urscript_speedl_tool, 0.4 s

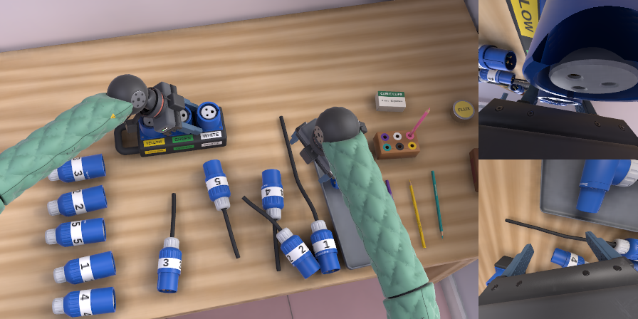R 231 1254 552, -10 99 11, 59 15 -80, 102. L -40 1279 663, 67 73 12, -17 0 99, 54. Camera 1346, 5 92 40, 100 -5 0

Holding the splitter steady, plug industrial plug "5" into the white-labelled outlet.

speedl(in_tool([-0.113, -0.085, -0.001, 0.02, 0.09, -0.68]), a=5) # right
rq_move(17) # right
speedl(in_tool([0.000, 0.000, 0.000, 0.00, 0.00, 0.00]), a=5) # left
rq_move(153) # left
